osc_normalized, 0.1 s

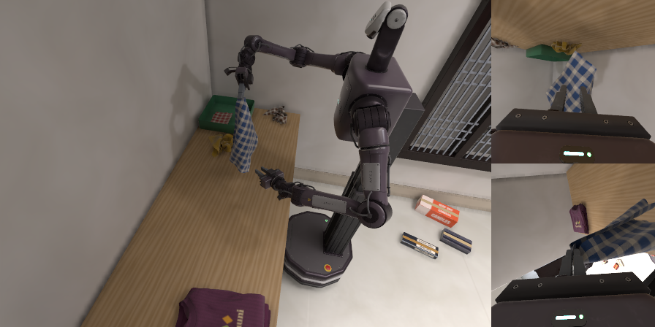R 565 -3 556, -6 87 -49, -14 -49 -86, 3. L 437 116 233, 68 -69 -26, 71 70 0, 25. Base. Camera 357 987 1145, 12 -70 -70, -98 -20 2

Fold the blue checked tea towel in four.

[0.000, 0.000, 0.000, 0.000, 0.000, 0.000, 0.95, 0.000, 0.000, 0.000, 0.000, 0.000, 0.000, 0.54, 0.000, 0.000, 0.000]
